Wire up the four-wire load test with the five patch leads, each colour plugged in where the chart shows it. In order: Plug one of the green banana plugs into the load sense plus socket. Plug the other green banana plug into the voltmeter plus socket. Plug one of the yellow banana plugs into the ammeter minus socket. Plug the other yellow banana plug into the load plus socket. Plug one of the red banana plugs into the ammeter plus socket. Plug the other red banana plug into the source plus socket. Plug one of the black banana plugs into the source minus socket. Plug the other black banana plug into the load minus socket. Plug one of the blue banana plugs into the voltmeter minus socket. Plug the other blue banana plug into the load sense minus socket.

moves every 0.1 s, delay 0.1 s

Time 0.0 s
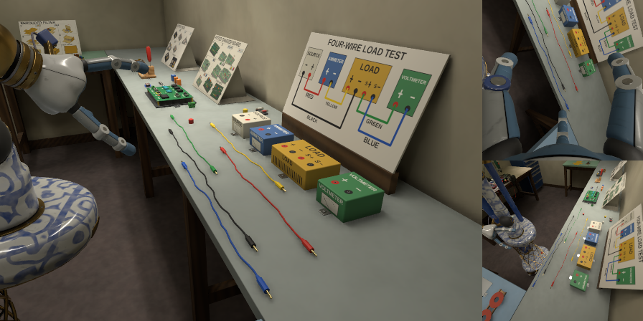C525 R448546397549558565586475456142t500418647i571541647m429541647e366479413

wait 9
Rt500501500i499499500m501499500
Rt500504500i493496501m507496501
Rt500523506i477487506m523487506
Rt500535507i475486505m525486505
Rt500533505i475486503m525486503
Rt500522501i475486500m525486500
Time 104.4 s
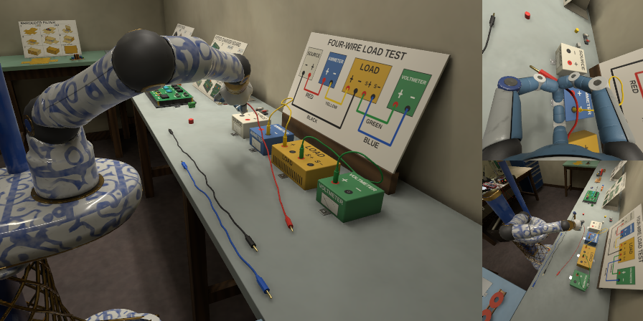C525 R498576523502555584599490505006t500484628i508495635m493495635e461525399

R512497506501490470500
R514501506501490470500
R515503507500490470500
R515503507499491470500
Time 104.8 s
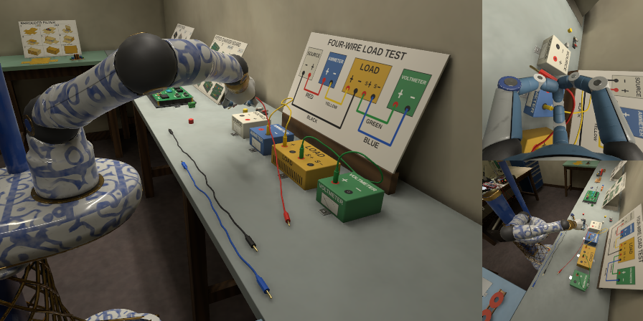C525 R502575525511551585586452518006t500484628i508495635m493495635e462527399

R515503507498492469500
R515503507498492470500
R515503507497493470500
R515504507496493470500
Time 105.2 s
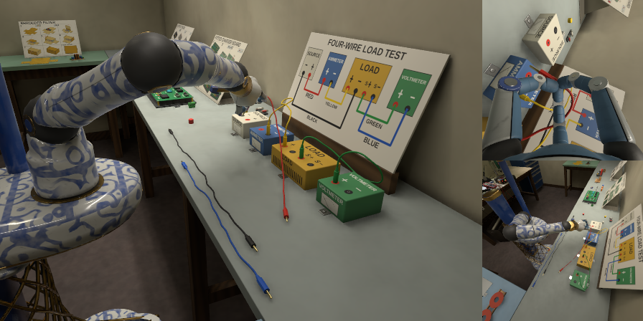C525 R510576528523545586549418530006t500484628i508495635m493495635e464527402

R514508508496495473500
R513512509496496478500
R509514509497498486500e499478534
R506514508e501488527
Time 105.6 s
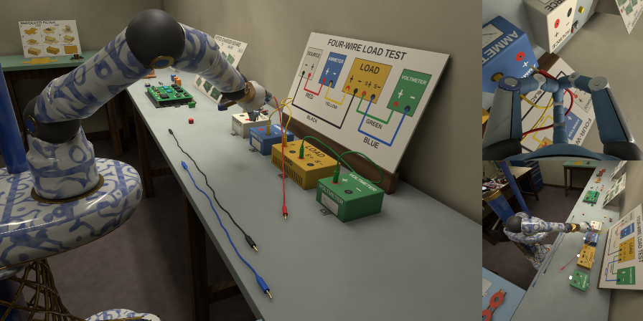C525 R516580532531540586514408537006t500484628i507495635m493495635e464518412

R504511505e502495517
R502507503500500499500e502499509
hold
R500501501
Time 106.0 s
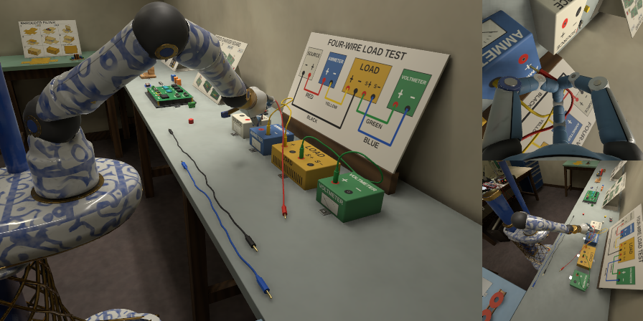C525 R517584534532539586511408538006t500484628i507495635m493495635e465516419

hold
hold
hold
hold
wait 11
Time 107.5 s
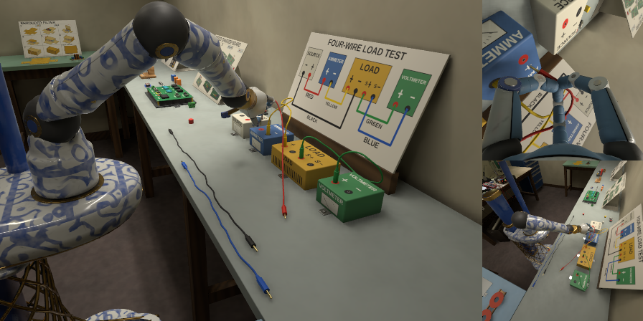C525 R517585535533539586511408538006t500484628i508495635m493495635e465516420

hold
hold
hold
hold
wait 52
